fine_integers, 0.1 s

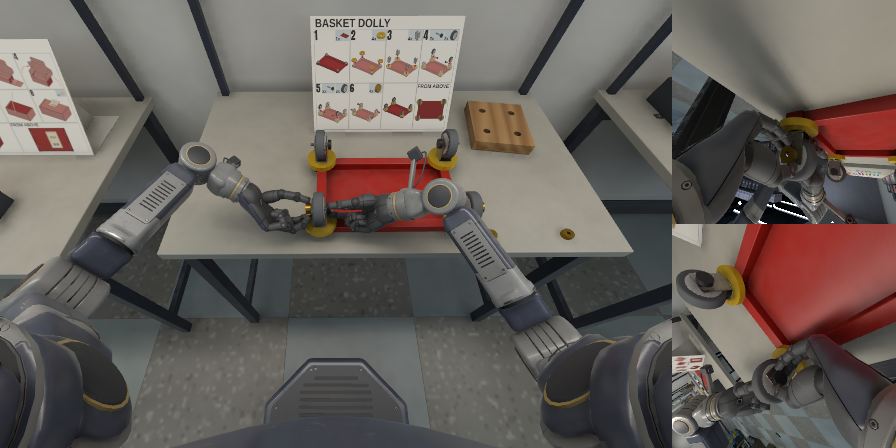R 474 7 87, -2 100 -1, 36 0 -93, 18, tips 15 30 124, 24 62 125, 5 63 125, -10 43 56, -22 42 51. L 472 71 84, 3 -100 0, 48 2 88, 25, tips 16 -25 124, 24 -65 125, 6 -66 125, -9 -40 61, -21 -40 55. Base. Head 0 57. Camera 103 0 598, 54 0 -84, 0 -100 0
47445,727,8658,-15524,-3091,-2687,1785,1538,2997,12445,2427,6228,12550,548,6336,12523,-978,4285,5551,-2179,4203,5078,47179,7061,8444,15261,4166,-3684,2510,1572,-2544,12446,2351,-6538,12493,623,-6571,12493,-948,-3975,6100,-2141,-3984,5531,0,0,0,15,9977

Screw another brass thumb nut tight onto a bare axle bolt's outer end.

47457,830,8703,-15124,-4974,-4598,301,1645,4762,11911,2284,5421,12242,552,5573,12226,-988,4306,5522,-2142,4203,5080,47151,7083,8473,14791,5996,-5667,785,1572,-3444,12246,2351,-6438,12493,623,-6271,12393,-948,-4075,6400,-2141,-3884,5831,4,0,2,17,9971
